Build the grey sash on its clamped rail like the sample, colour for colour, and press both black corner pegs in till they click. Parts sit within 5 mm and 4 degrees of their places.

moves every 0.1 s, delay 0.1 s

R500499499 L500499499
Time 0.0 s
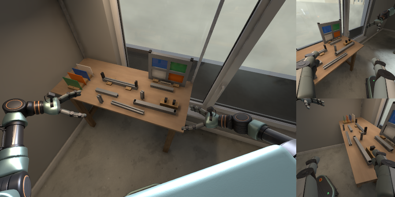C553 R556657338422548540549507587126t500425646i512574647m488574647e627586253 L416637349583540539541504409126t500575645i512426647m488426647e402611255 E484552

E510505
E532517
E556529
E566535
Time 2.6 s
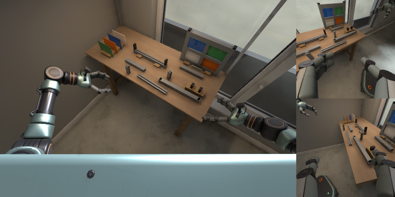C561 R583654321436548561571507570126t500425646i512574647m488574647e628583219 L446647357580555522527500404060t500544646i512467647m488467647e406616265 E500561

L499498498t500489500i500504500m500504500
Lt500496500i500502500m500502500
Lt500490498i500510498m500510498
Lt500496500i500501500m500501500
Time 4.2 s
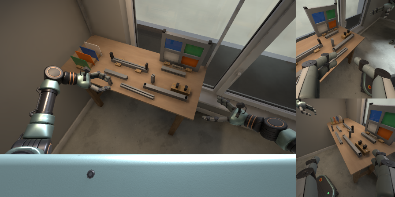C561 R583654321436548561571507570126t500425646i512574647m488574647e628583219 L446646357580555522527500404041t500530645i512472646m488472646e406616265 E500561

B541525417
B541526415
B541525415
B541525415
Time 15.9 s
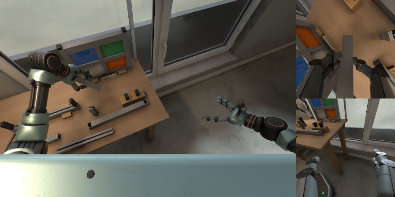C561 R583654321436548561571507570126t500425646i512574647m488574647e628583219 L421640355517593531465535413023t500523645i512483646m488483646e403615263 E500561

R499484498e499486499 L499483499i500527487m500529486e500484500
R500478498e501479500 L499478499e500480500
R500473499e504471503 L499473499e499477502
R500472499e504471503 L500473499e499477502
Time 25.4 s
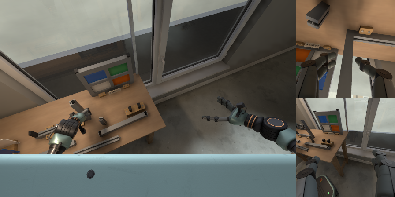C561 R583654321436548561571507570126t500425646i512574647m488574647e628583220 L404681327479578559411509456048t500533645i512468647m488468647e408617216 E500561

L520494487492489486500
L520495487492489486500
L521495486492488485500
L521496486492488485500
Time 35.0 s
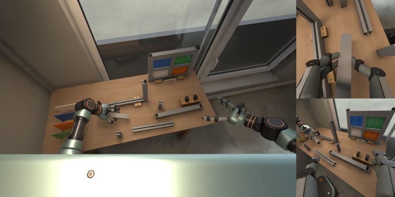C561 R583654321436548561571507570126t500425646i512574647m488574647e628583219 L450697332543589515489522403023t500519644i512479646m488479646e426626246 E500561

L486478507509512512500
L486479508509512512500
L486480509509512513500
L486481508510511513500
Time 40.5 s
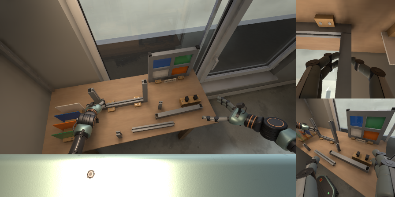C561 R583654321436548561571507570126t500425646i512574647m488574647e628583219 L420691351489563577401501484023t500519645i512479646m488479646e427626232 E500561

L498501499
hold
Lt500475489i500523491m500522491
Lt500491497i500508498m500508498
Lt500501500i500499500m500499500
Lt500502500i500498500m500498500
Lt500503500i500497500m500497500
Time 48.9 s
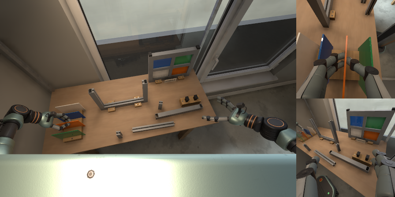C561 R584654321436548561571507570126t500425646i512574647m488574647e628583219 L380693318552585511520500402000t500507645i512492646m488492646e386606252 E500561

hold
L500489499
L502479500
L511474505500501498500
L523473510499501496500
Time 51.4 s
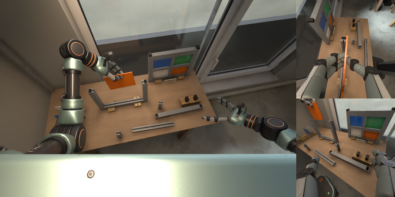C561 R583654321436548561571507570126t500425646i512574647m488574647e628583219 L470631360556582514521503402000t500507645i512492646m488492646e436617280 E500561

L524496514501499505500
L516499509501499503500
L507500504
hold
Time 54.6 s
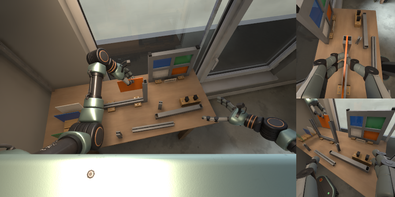C561 R583654321436548561571507570126t500425646i512574647m488574647e628583219 L478655365551585514522503402000t500507645i512492646m488492646e446617278 E500561

L499535498
L498534499
L498534499
L499534499
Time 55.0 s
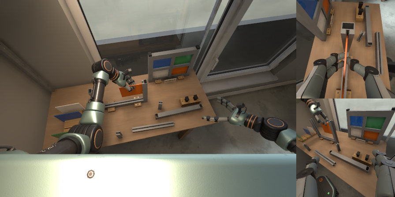C561 R583654321436548561571507570126t500425646i512574647m488574647e628583219 L478668365551585514522503402000t500507645i512492646m488492646e445618277 E500561

L499534499
L499530499
L499525499
L500518499
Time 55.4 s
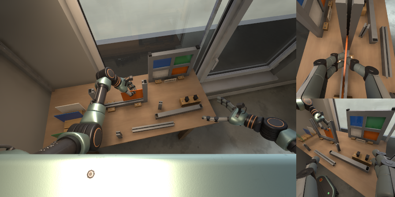C561 R583654321436548561571507570126t500425646i512574647m488574647e628583219 L478683365551585514522503402000t500507645i512492646m488492646e444617279 E500561

L500513499
L500509499
L500507499
L500504499
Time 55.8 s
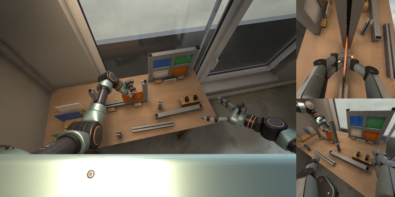C561 R583654321436548561571507570126t500425646i512574647m488574647e628583219 L479687365551585514522503402000t500507645i512492646m488492646e444617280 E500561

L499501499
hold
hold
Lt500483491i500515493m500515493
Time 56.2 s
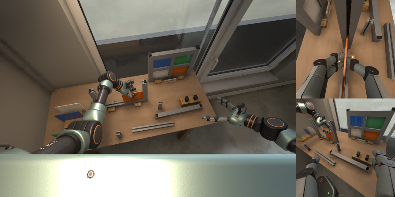C561 R583654321436548561571507570126t500425646i512574647m488574647e628583219 L479688365551585515522504403000t500507645i512492646m488492646e444616281 E500561

Lt500494498i500505498m500505498
Lt500501500i500499500m500499500
Lt500502500i500498500m500498500
Lt500503500i500497500m500497500
Lt500504500i500496500m500496500
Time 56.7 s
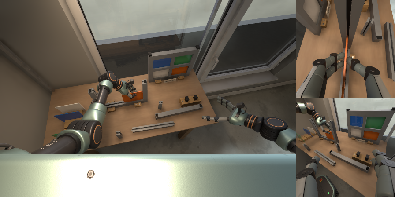C561 R583654321436548561571507570126t500425646i512574647m488574647e628583219 L479688365551585514522503403002t500510645i512490646m488490646e444616280 E500561

Lt500508500i500493500m500493500
hold
hold
hold
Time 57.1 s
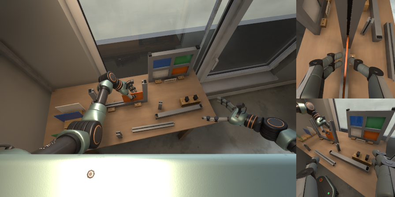C561 R583654321436548561571507570126t500425646i512574647m488574647e628583219 L479688365551585514522503402016t500517645i512484646m488484646e444616280 E500561

hold
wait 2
R496492508500499497500t500508500i500492500m500492500 L496489498
R493485517500497495500t500512500i500488500m500488500 L492479495
R489476527500496493500t500511500i500489500m500489500 L486472489499499500500
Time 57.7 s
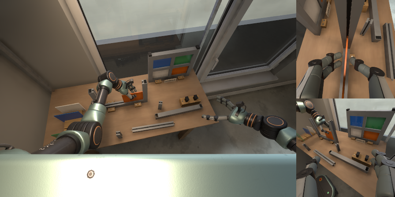C561 R582652324437550559570504571117t500432646i512566647m488566647e628583221 L477684364551585514522503403018t500518645i512483646m488483646e444618278 E500561

R487473531500495492500t500509499i500490499m500490499 L481473480498497499500
R486473532500495491500t500507500i500489500m500489500 L480478468499492496500
R488478528500496491500t500506500i500489500m500489500 L482487455499488494500
R492486520500497493500t500506500i500488500m500488500 L487496446499484493500
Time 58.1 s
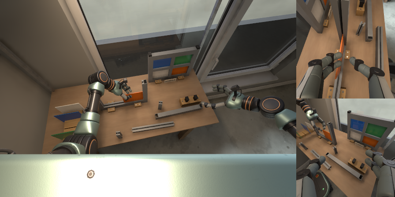C561 R578643336439556555566498575097t500441646i512555647m488555647e627587226 L471676355552584517530501404018t500518645i512483646m488483646e440622269 E500561

R496494511500498495500t500507500i500489500m500489500 L493501444500483492500
R498498504500499497500t500507500i500489500m500489500 L498504443502483492500
R499499501t500508500i500488500m500488500 L499504443504483493500
Rt500508500i500488500m500488500 L500503443506484494500
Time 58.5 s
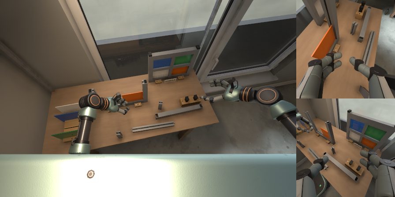C561 R577641341441560553563494577073t500450646i512540647m488540647e623595232 L468677331554577533554498416018t500518645i512483646m488483646e434627232 E500561

Rt500509500i500488500m500488500 L500501442507484494500
Rt500509500i500488500m500488500 L498498445509485494500
Rt500509500i500488500m500488500 L496497447509486494500
Rt500512500i500494500m500494500 L494497453509489496500
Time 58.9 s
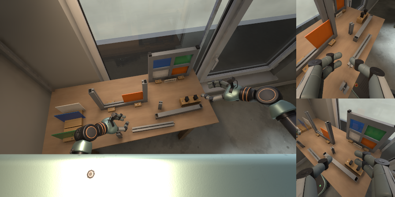C561 R577641341441560553563494577048t500461646i512526647m488526647e623595232 L467676309551568553571502429018t500518645i512483646m488483646e434618201 E500561

Rt500512500i500494500m500494500 L493497460508491497500
Rt500512500 L494500471506494499500
Rt500504499i500496499m500496499 L495502480503496500500
Rt500514495i500488496m500488496 L497502490
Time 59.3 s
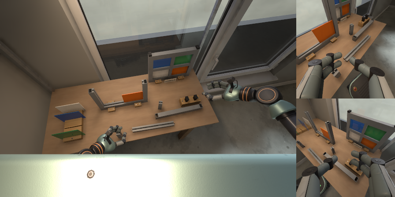C561 R577641341441560554563494577031t500473646i512521647m488521647e623595232 L465675298547562563577506436018t500518645i512483646m488483646e434609189 E500561

Rt500504500i500499500m500499500 L498501496501500500500
Rt500511497i500493498m500493498
Rt500498502i500505502m500505502 L499500500500500500500
Rt500499501
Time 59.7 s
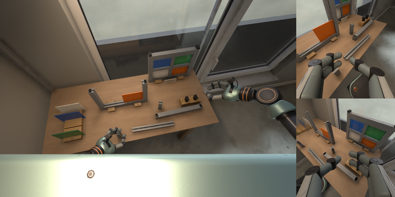C561 R577641341441560554563494577015t500482644i512515645m488515645e623595232 L464676296546562563577507437018t500518645i512483646m488483646e434607186 E500561

hold
hold
hold
R499499499 L500500500
L500500501
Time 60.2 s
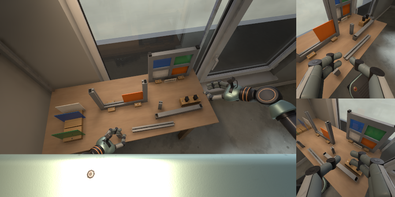C561 R577641341441560554563494577023t500479645i512519647m488519647e623595232 L464676296546562563577507437018t500518645i512483646m488483646e434607186 E500561

R498499499
hold
hold
hold
B500501503
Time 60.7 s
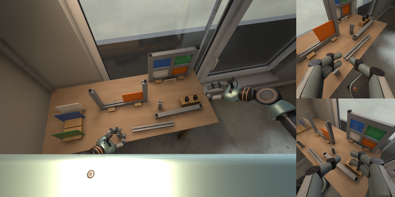C561 R576641341441560554563494577023t500479645i512519647m488519647e623595232 L465676296546562563577507437018t500518645i512483646m488483646e434607187 E500561

B501504510
B502509521
B503515533
B504520545
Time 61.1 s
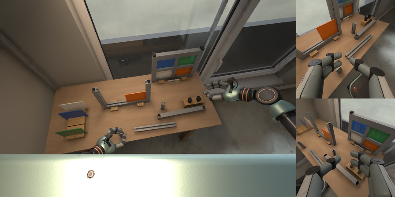C561 R576641341441560554563494577023t500479645i512519647m488519647e621595232 L464676296546562563577507437018t500518645i512483646m488483646e433607187 E500561

R496498500 B504525556
B505528564
B505531572
B505533577
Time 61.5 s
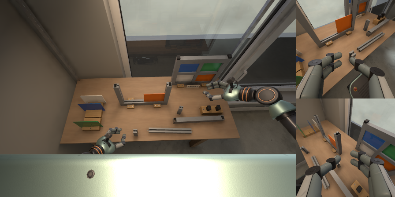C561 R576641341441560553563494577023t500479645i512519647m488519647e624595228 L464676296546562563577507437018t500518645i512483646m488483646e434607188 E500561

B505535580
B506537584
B506536582
B505535581
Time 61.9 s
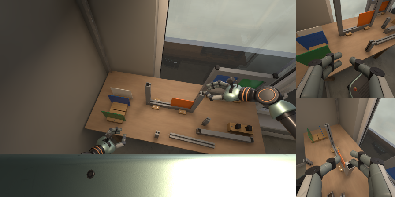C561 R576641341441560553563494577023t500479645i512519647m488519647e623595232 L464676296546562563577506437018t500518645i512483646m488483646e434607186 E500561

B505533578
B505533576
B505529567
B504525558
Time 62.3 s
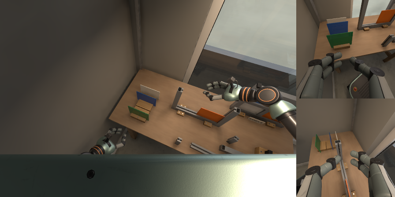C561 R577641341441560553563494577023t500479645i512519647m488519647e625595228 L465676296546562563577506437018t500518645i512483646m488483646e435607187 E500561

B504522551
B503517539
B502512529
B501507517
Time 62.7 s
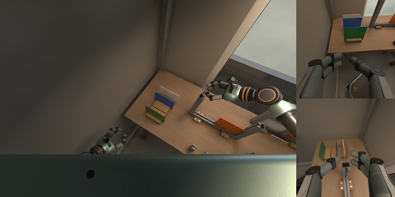C561 R577641341441561553563494577023t500479645i512519647m488519647e625595230 L465676296546562563577506437018t500518645i512483646m488483646e436607187 E500561

hold
hold
hold
hold
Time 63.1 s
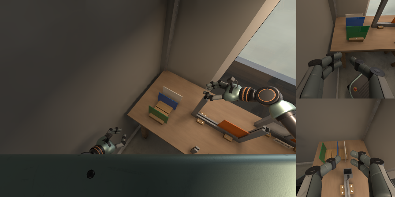C561 R577641341441560554563494577023t500479645i512519647m488519647e623595232 L465676296546562563577507437018t500518645i512483646m488483646e434607187 E500561

hold
hold
R493503504499500499500
R489509508497499497500
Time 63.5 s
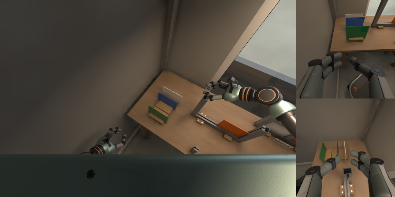C561 R577641341441560553563494577023t500479645i512519647m488519647e623595232 L465676296546562563577507437018t500518645i512483646m488483646e435607187 E500561

R482517514496499496500
R477523519495499494500
R471529523494499494500
R468532525493499493500
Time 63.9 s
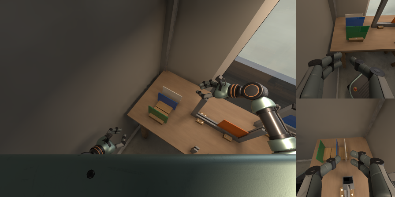C561 R569649348444567549562495578023t500479645i512519647m488519647e609609238 L464676296546562563577507437018t500518645i512483646m488483646e434607187 E500561

R467533526492499493500
R468532526492499492500
R469533524493499493500
R470533523494499493500
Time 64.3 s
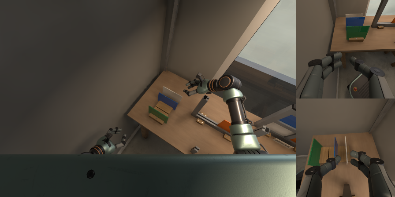C561 R557663358450577540560498580023t500479645i512519647m488519647e585622253 L465676296546562563577506437018t500518645i512483646m488483646e435607186 E500561

R475529519494498493500
R480524516495499494500
R487518510496500496500
R491514506497500497500
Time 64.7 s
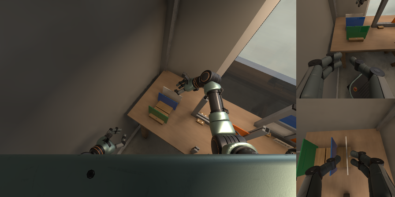C561 R547676366456584532559500581023t500479645i512519647m488519647e568621268 L465676296546562563577506437018t500518645i512483646m488483646e435607186 E500561

hold
R499502499500500499500
hold
R500499499
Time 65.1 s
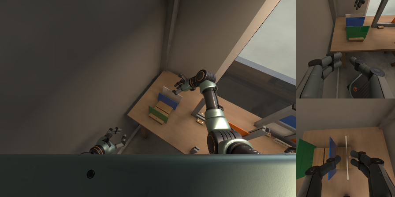C561 R545678367457585531558500581023t500479645i512519647m488519647e566620270 L465676296546562563577506437018t500518645i512483646m488483646e435607186 E500561

hold
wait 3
R501498498
hold
R501499499
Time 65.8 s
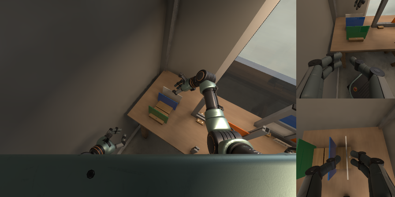C561 R546678367457585531558500581023t500479645i512519647m488519647e566620270 L465676296546562563577506437018t500518645i512483646m488483646e435607186 E500561

hold
hold
R499510501
R497522503500499500500t500503501i500495500m500495500
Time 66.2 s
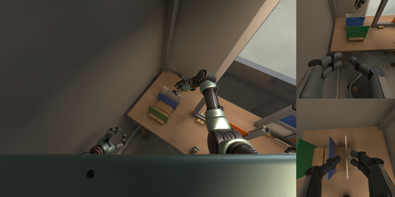C561 R546679367457585531558500581023t500479645i512519647m488519647e567620271 L465676296546562563577506437018t500518645i512483646m488483646e435607186 E500561

R494528505t500504501
R493527505t500505500
R494522504t500507497i500495498m500495498
R496515501t500501500i500499500m500499500
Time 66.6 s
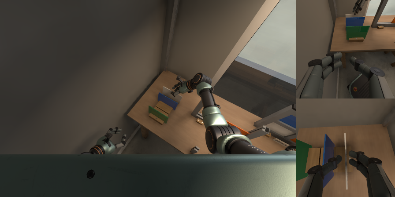C561 R544690369457585530558501582014t500484646i512515647m488515647e564618276 L465676296546562563577506437018t500518645i512483646m488483646e435607186 E500561

R498507500
Rt500498501
hold
hold
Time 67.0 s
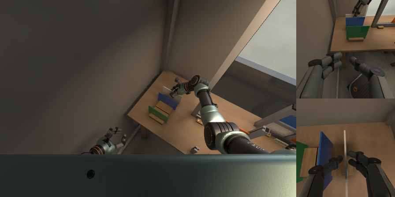C561 R543693370457585530558500582013t500484646i512514647m488514647e564617277 L465676296546562563577506437018t500518645i512483646m488483646e435607186 E500561

hold
Rt500505500i500495500m500495500
hold
Rt500505500i500494500m500494500
Rt500505500i500494500m500494500
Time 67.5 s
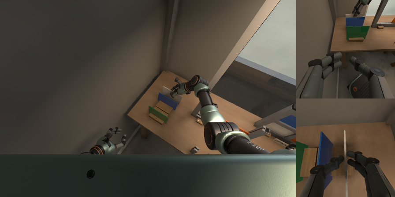C561 R543693370457585530558500582005t500488645i512511647m488511647e564617277 L465676296546562563577506437018t500518645i512483646m488483646e435607186 E500561

Rt500505500i500494500m500494500
Rt500504498i500496498m500496498
Rt500513493i500490495m500490495
Rt500522486i500483490m500483490
Rt500525485i500481490m500481490
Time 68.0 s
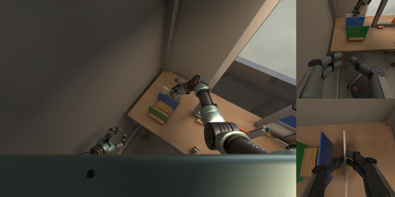C561 R543693370457585530558500582000t500490645i512507647m488507647e564617277 L465676296546562563577506437018t500518645i512483646m488483646e435607186 E500561

Ri500481490m500481490
hold
hold
R500489499
R500479499
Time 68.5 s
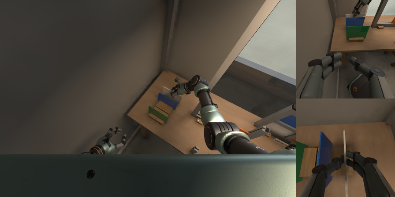C561 R543693370457585530558500582000t500492645i512507646m488507646e564617277 L465676296546562563577506437018t500518645i512483646m488483646e435607186 E500561

R503469499501499500500
R507465498501497500500
R512457499501496500500
R516452499501496500500
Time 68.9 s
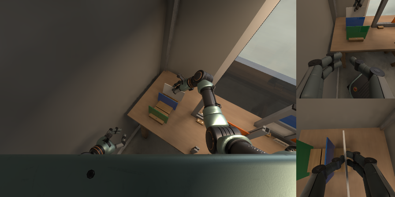C561 R545680370457585530556499583000t500492644i512507646m488507646e565619274 L465676296546562563577506437018t500518645i512483646m488483646e435607186 E500561

R517449499501497499500
R516448498501497499500
R514448498500497500500
R515447499500497500500
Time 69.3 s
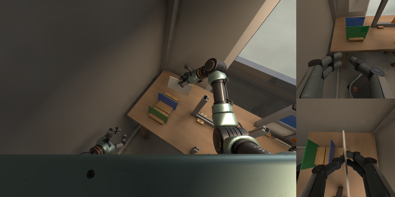C561 R552657369456585529552497586000t500492644i512507646m488507646e573618273 L465676296546562563577506437018t500518645i512483646m488483646e435607186 E500561

R514447499501497500500
R513448499501497500500
R512448498501497500500
R511450498
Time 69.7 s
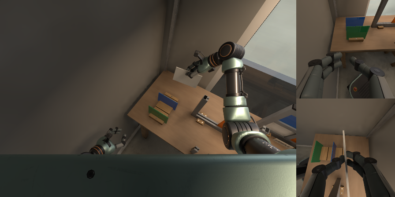C561 R557639369455585528549496587000t500492644i512507646m488507646e579615276 L465676296546562563577506437018t500518645i512483646m488483646e435607186 E500561

R510456498500498500500
R508463499500498500500
R506475499500497500500
R504483499
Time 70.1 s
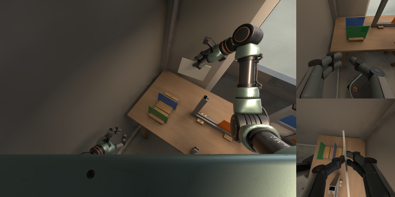C561 R561622369455585527546496589000t500492644i512507646m488507646e585609281 L465676296546562563577506437018t500518645i512483646m488483646e435607186 E500561

R502491499
hold
hold
hold
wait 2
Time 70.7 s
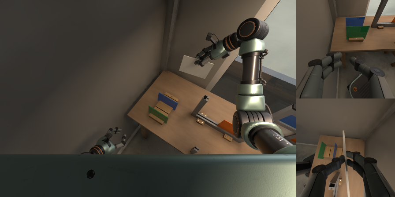C561 R562619369454585527545496589000t500492644i512507646m488507646e586608283 L465676296546562563577506437018t500518645i512483646m488483646e435607186 E500561

R499499499
hold
R499499498501500499500
R499499498
hold
B499499499
